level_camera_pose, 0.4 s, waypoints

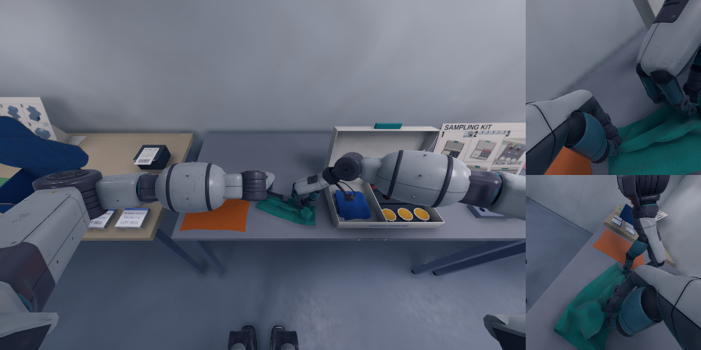R 165 640 385, 0 100 -1, -99 0 16, 0, tips 24 51 153, 36 65 155, 6 60 154. L 15 641 421, 0 100 1, -20 1 -98, 0, tips 17 -49 153, 29 -60 154, 7 -62 156. Base. Head 0 50. Camera 670, 0 77 64, 100 0 0
R541660346500600499401500516000t500500500i500500500m500500500 L504660355500600501480501402000t500500500i500500500m500500500 B500500500 E500500

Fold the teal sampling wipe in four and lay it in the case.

R542660346501600499401501516000t501529487i493481491m501491495 Lt508469487i499519491m499512494
